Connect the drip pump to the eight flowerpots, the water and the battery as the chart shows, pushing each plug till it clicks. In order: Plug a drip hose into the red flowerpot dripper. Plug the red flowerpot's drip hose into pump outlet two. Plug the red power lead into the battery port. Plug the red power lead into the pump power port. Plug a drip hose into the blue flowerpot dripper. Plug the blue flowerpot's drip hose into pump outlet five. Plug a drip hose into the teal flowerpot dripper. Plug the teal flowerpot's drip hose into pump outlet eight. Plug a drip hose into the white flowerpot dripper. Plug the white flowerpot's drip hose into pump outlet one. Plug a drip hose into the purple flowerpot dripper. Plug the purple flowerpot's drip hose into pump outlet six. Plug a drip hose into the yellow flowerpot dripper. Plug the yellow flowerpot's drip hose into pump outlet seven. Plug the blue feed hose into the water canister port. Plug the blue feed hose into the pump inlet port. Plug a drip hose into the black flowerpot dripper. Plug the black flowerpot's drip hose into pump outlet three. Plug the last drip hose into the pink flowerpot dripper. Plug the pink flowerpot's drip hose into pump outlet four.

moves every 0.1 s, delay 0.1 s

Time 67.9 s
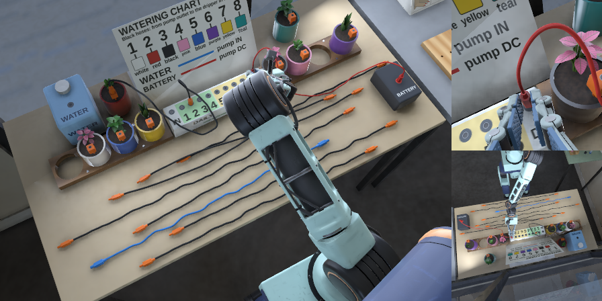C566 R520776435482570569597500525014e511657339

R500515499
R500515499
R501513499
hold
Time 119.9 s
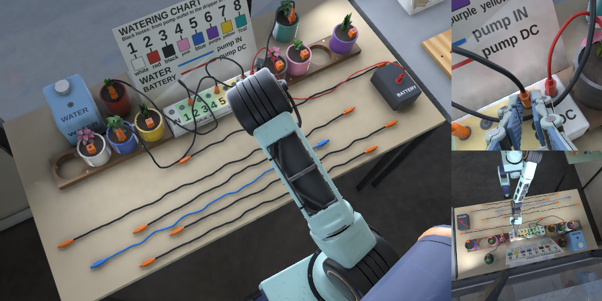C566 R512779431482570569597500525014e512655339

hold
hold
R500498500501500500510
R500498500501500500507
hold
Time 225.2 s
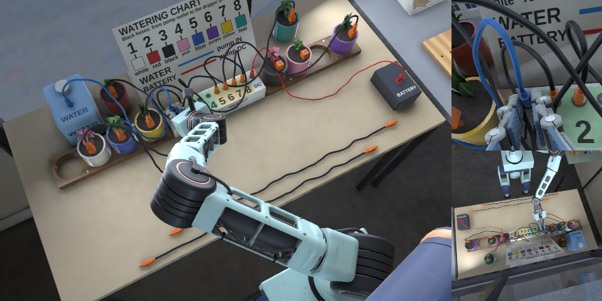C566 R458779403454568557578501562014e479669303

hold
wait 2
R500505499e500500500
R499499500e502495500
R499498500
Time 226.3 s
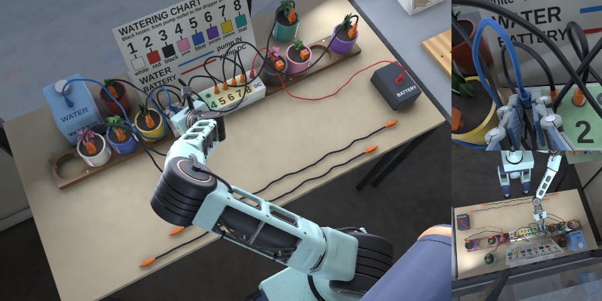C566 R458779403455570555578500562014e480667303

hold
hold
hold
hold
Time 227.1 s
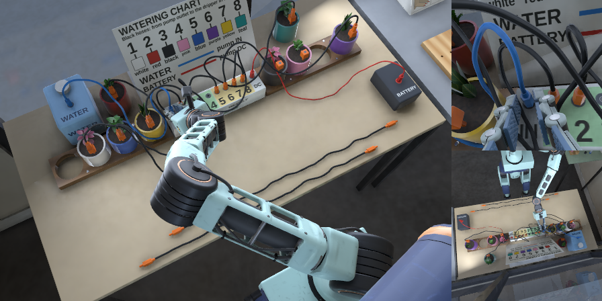C566 R458777402455570556578500562021e480666302

R525466470
R536466467499498499504e517460480
R547470472496495496500e526458494
R554477483492491493500e536457514
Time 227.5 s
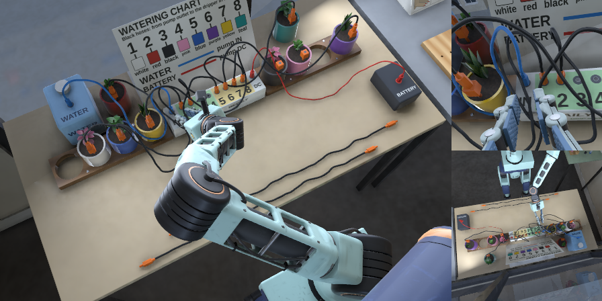C566 R471763390455571554577500564024e485651294

R559482494488487490500e542461529
R562487501487484487500e538473533
R564489506487483484500e528487532
R565491508487483483500e515500529
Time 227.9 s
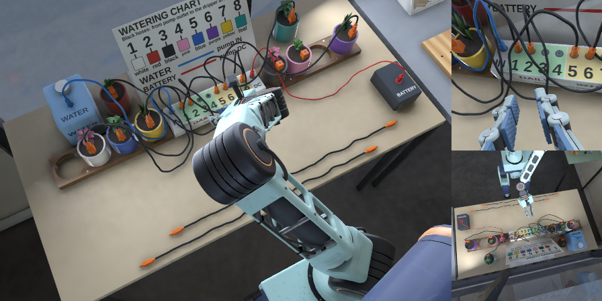C566 R496755387459585533562500578025e501636303

R565492509488483482500e507509528
R565493509490483481500e502514526
R563494509491483480500
R563496509492482479500
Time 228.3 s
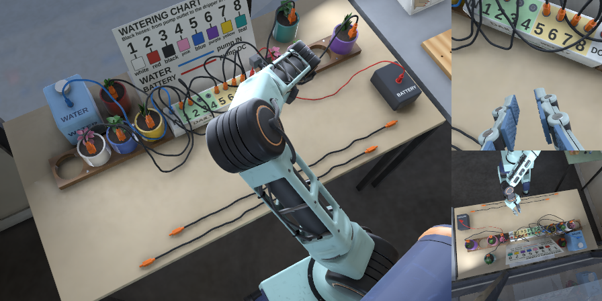C566 R523752390477597510540500591025e505638314

R562499509494482480500
R563501509496483479500e496521519
R562503509497483479500e493523516
R560506509498482479500e492522514
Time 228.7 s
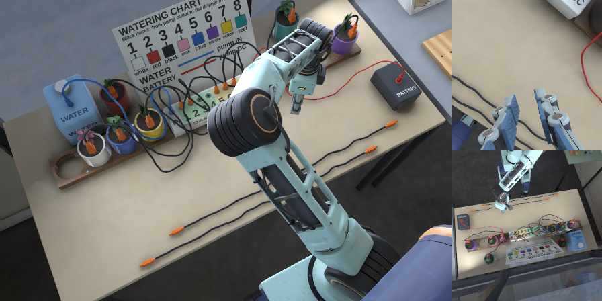C566 R550751394506600499515500599025e505645324

R559509510500483479500
R561511509501483478500
R560513509503483479500
R560514509504482479500
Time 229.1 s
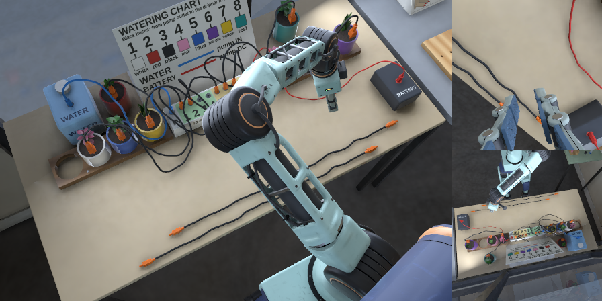C566 R576756397536593504489500599025e503654330

R560515508505482479500
R559519506506484481500
R559524504507485483500
R557530499506488487500
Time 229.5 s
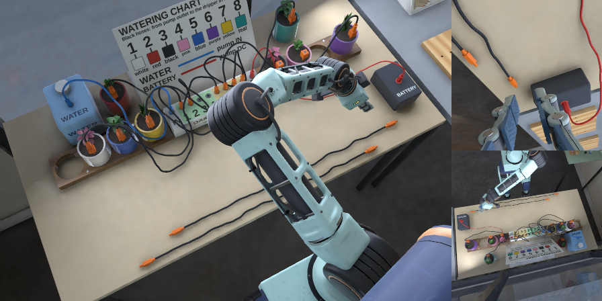C566 R602764400557579522464500593025e504660336

R550537494504493492500
R535538492503496496500
R519532491
R508521492
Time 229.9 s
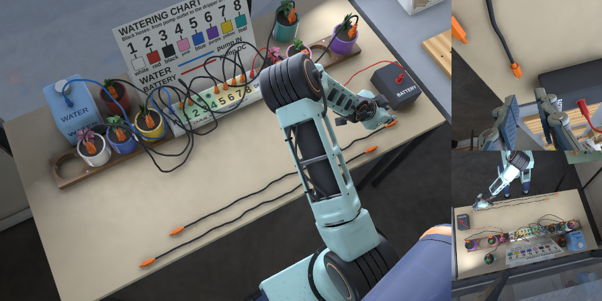C566 R621779398563571531455500589025e527659350

R502510496
R500503499
hold
hold
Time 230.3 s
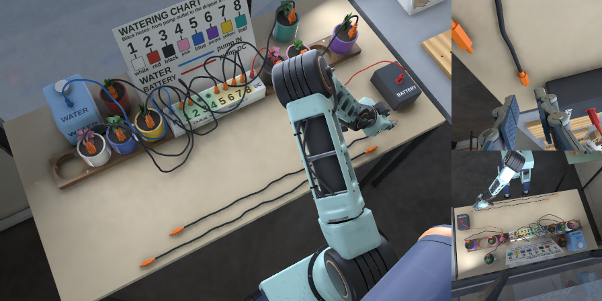C566 R622783397563571532455500589025e533661353

R506507503
R512515505
R514520506
R511521505500499499500
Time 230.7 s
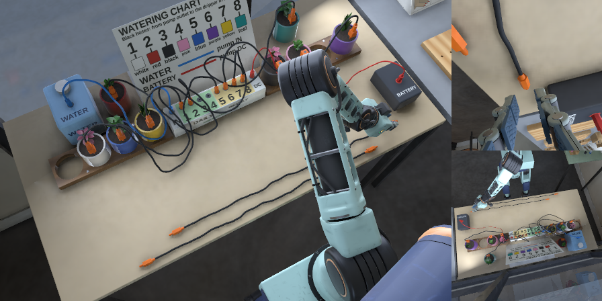C566 R625787398563571532455500589025e536663355

R506518503
R502513501
R500509501
R500506500
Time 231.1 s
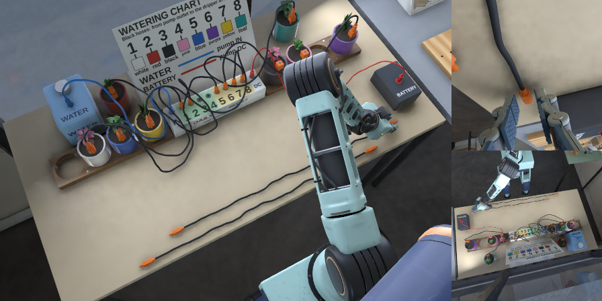C566 R627794399563571532454500589025e540670359

R500503500
hold
hold
hold
R500502500500500501490
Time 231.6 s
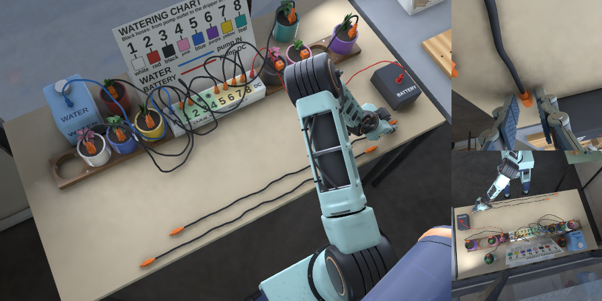C566 R627795399563570533454500589025e540671359

R500502500500500501490
R500502500499500500490
R499501501499500500484
hold
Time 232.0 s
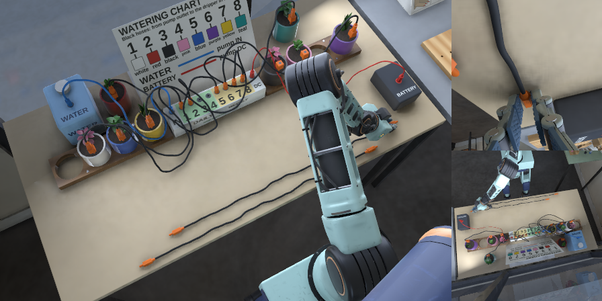C566 R628795399563570532455500589015e540671359

hold
hold
hold
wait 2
R500489500
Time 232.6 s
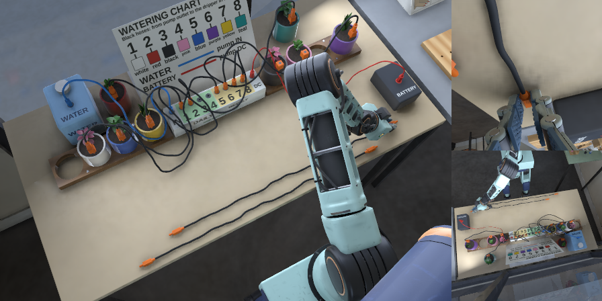C566 R628795399563571532455500589014e540671359

R499474501500501501500
R496456502497507506500
R492447505495513512500
R483448509494518518500e470484482
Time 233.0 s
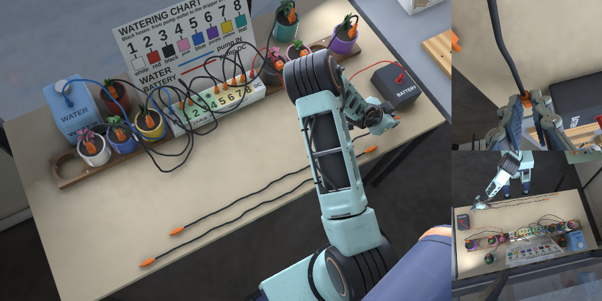C566 R627785399562573529458500591014e537663355

R478457510494522521500e492488490
R475462509495525523500e511487497
R468465509497527526500
R461469511500529529500
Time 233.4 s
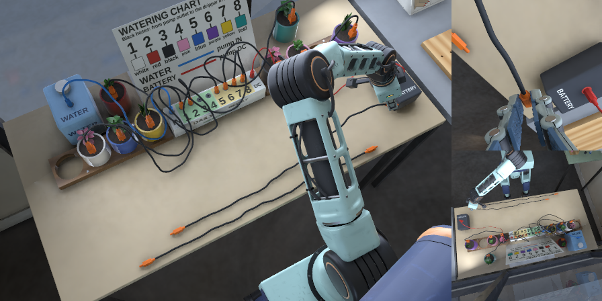C566 R618765403541591506488499599014e532656350

R458476511502529530500
R456482509506528529500
R454485507510528528500
R453488505513528527500
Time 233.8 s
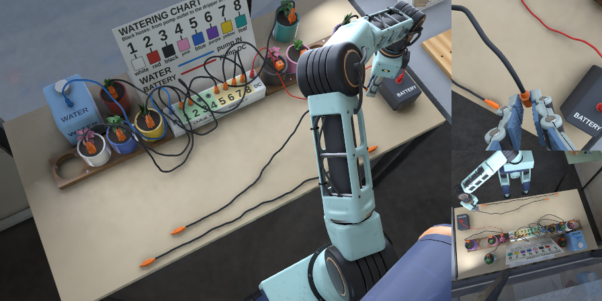C566 R601754408501600501532499595014e544648349

R450491505515529527500e510472478
R450495504517528524500e505471475
R447498502520528522500e502470472
R447500502520526518500e498476474
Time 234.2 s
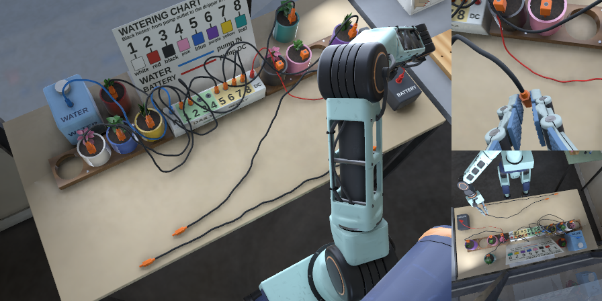C566 R579750410470591530568499573014e548636340

R449504505516522512500e489487482
R449508511512516508500
R450511521506508504500
R456513528
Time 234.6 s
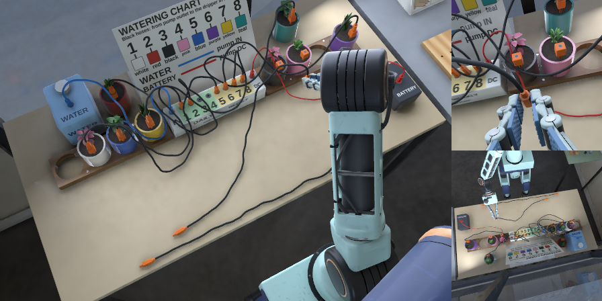C566 R556751413468572561588500547014e544630332

R470513527
R485510520
R494504511
hold
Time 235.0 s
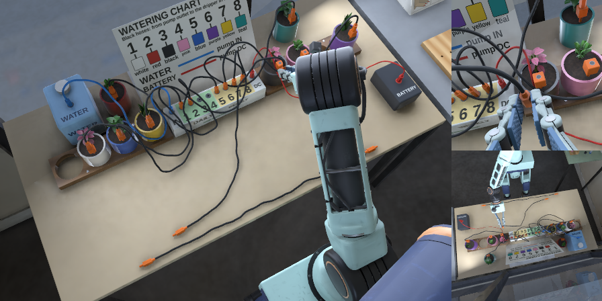C566 R542756424468571563589500545014e537635336

hold
hold
hold
hold
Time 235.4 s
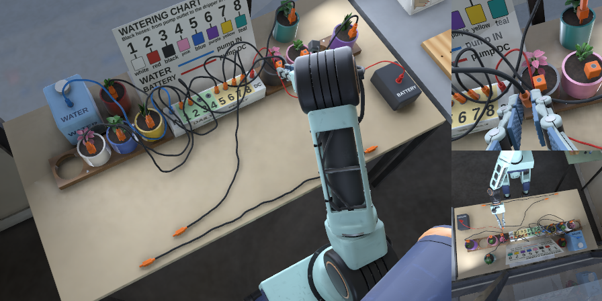C566 R542756424468571563589500545014e537636336

hold
hold
hold
hold
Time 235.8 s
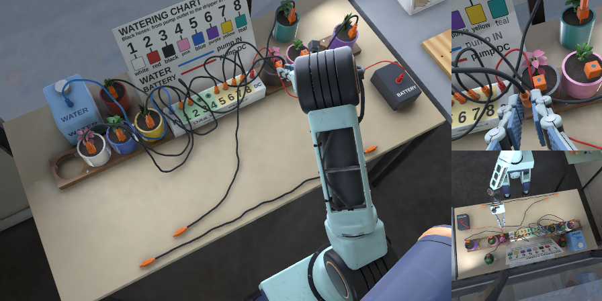C566 R542756424468571563589500545014e537636336

R505503514501500500500
R508505528
R503506528501500500500
R496503521
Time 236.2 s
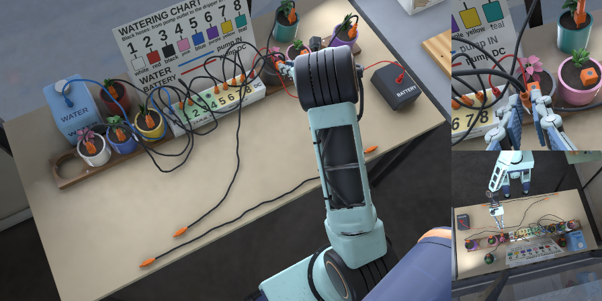C566 R544757430468571563589500545014e538639340

R494501512501501500500
R497501505
R499501502
R499501501
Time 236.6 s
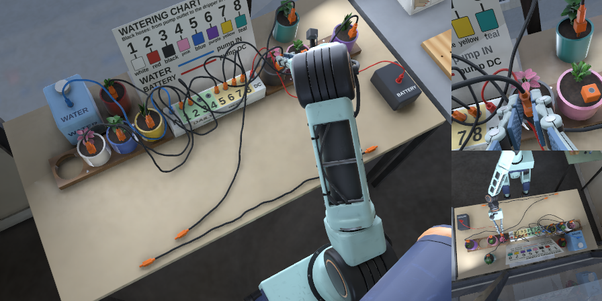C566 R543759436468570564589500545014e538642342

R500503501
R500505500
R500508499
R500510499
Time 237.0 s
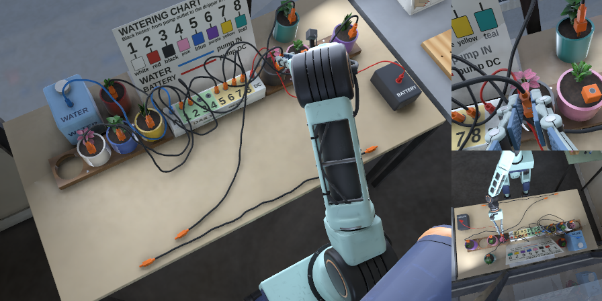C566 R542760437468570564589500545014e538643343

R500511499e495508505
R501512499
R501513499
R501515499
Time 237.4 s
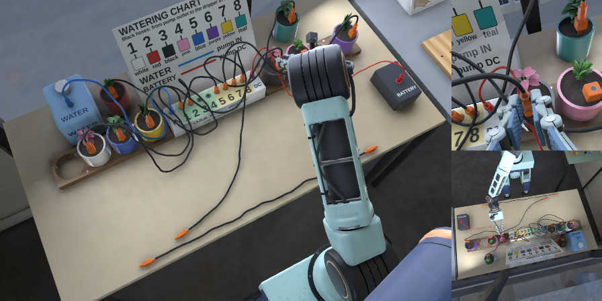C566 R543761437467569565589500545014e536645345

hold
R501511498
hold
hold
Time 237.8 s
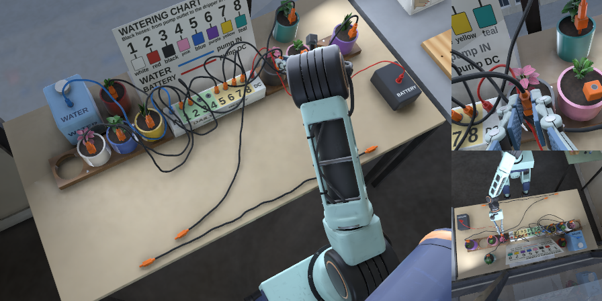C566 R543763437467568566589500545014e536646345

hold
R500504500
R500499500
R500498500
R500498500
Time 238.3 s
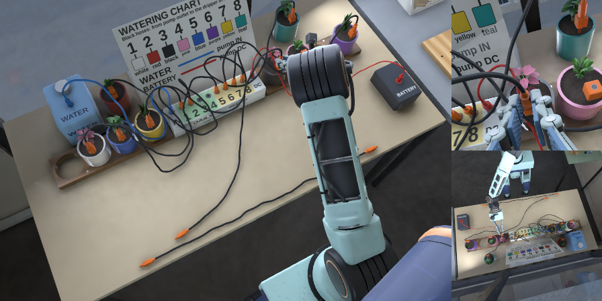C566 R542762437468570564589500545014e536645345

hold
hold
R500498500500500500510
R500498500500500500507
hold
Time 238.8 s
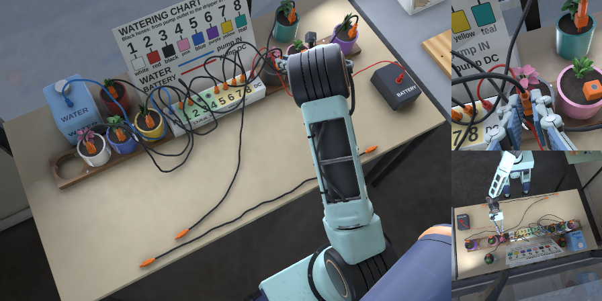C566 R542762437468570564589500545015e536645344

hold
R501494498
R503480495
R507467487
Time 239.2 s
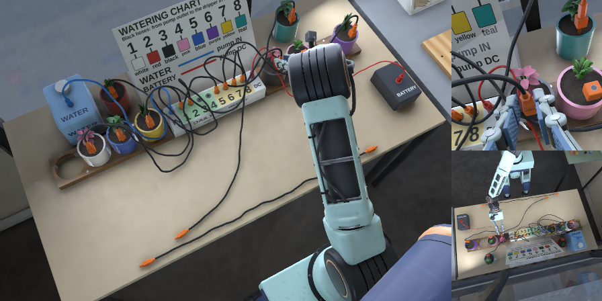C566 R543761437468570564589500545021e537644344

R512461475
R514468462500500501503
R512483449
R501495442499497500500
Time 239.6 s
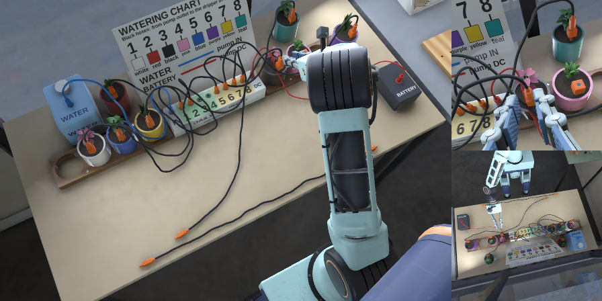C566 R547746426469570565590500544021e541630332

R485499440499494500500e501480470
R475500446499484500500e502488480
R473503456499470499500
R477505467498460499500
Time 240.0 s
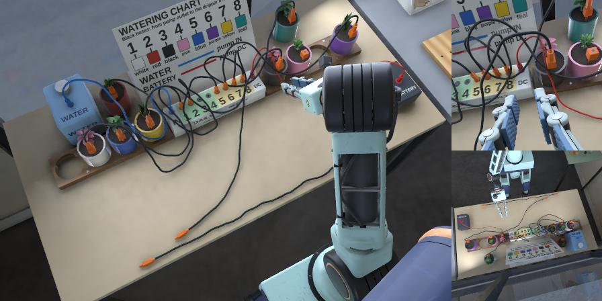C566 R542744401462570560584499554024e543622320

R479505474497455499500
R479505476497453497500
R479506476498453495500e492519524
R478506477498454494500e485519519
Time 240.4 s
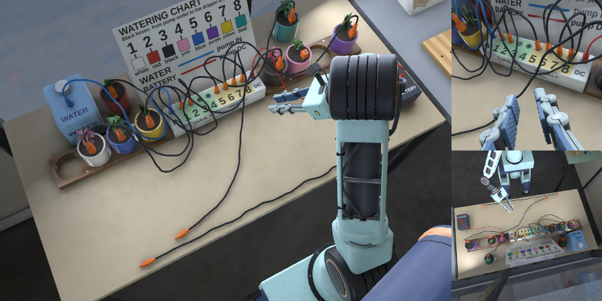C566 R533746389436573525535499594024e546626327

R476505478499453493500e481517514
R476505479501455492500e477513507
R474505477503455492500e473509501
R473505476505455491500e471505493
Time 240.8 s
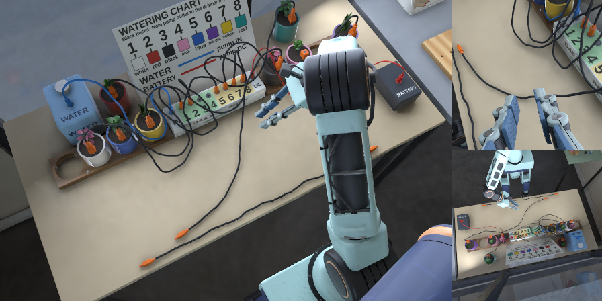C566 R523748380443580481468499595024e538632333

R473504476507456491500e470501485
R474504476509457492500e471497479
R473505475511457494500e473493472
R474505475513458495500
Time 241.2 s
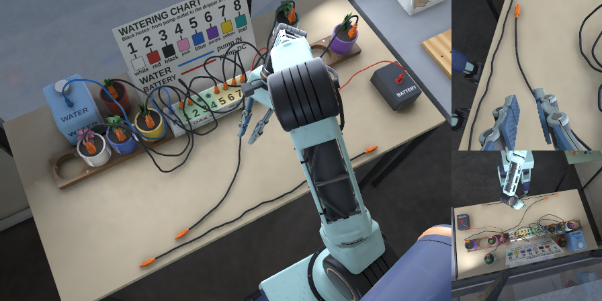C566 R511750369475589461415500553024e525633327

R474506473515457497500
R475506473516458499500
R477506474517458502500
R478506475517459505500
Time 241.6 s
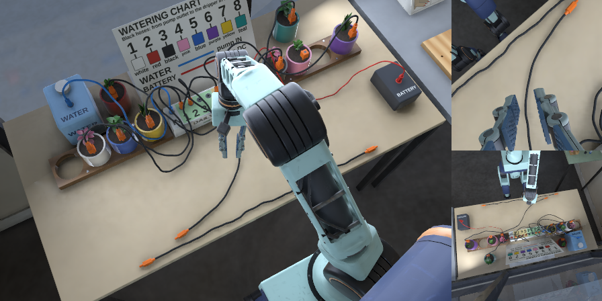C566 R500753358502597476400499491024e518627312

R478506474517458508500
R479507475516459511500
R480508476514459513500
R484507482511466513500
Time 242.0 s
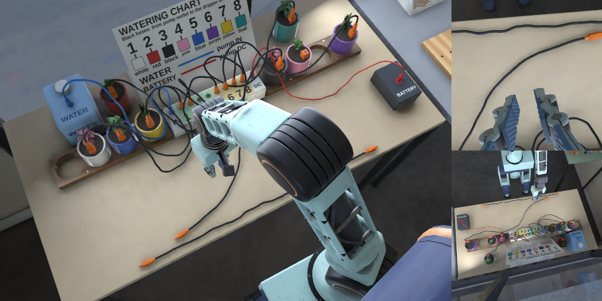C566 R490756347497600502426500433024e523619298

R489505488507476511500
R493504492503483509500
R493504493502484509500
R493504493503484508500
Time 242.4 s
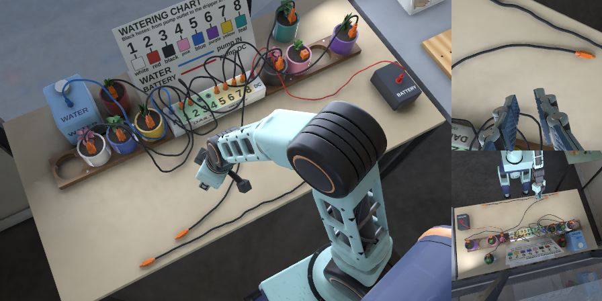C566 R484758340479597510458500409024e532616300

R494505492502485508500
R495505493501486508500
R496504495500487508500
R495504494500487508500
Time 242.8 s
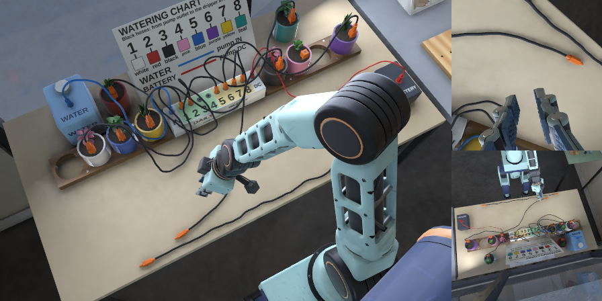C566 R482760337465594508480501402024e542618312

R494504494500487508500
R494504494500487508500
R494507492499484510500
R491512487497476515500
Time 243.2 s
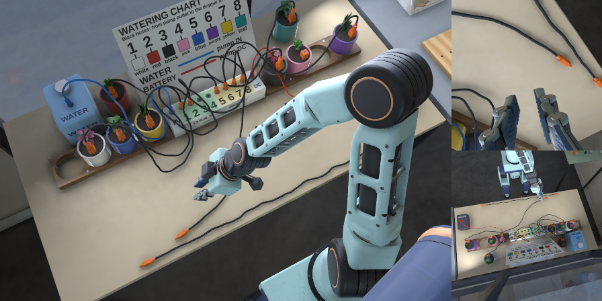C566 R480762335455589501500501400024e555624327

R488516483496471519500
R489527476495474518500
R491537468495479514500
R497538471497487508500
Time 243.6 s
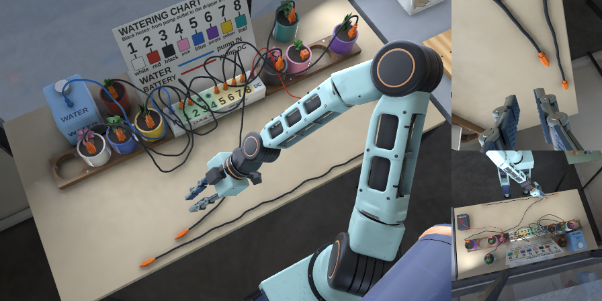C566 R475769328439576477536501407024e575650350

R503531480
R504516490
R502506496
hold
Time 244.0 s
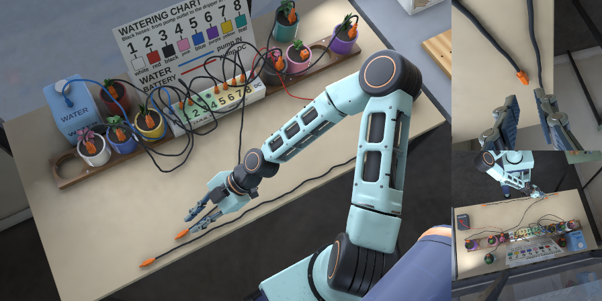C566 R475782319437570468547502412024e577670359

hold
R491507499499497500500
R483515498499493500500
R483521497500492499500
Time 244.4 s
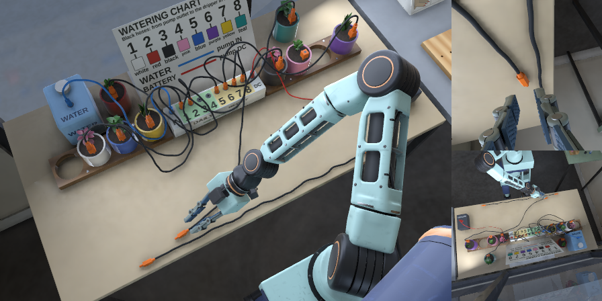C566 R474783319437570467548501412024e575671360

R488522496501493499500
R494518496500495500500
R498513498
R500509500
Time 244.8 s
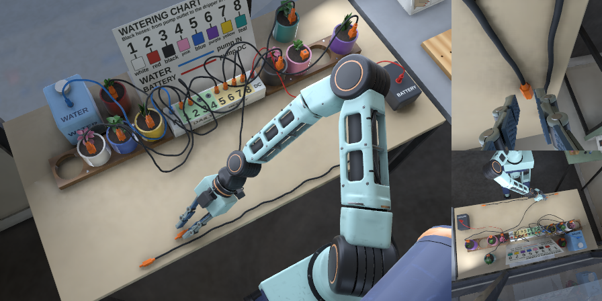C566 R468792317442571460557501418024e565678363

R500506500
hold
R500502499
R500502499500501500490
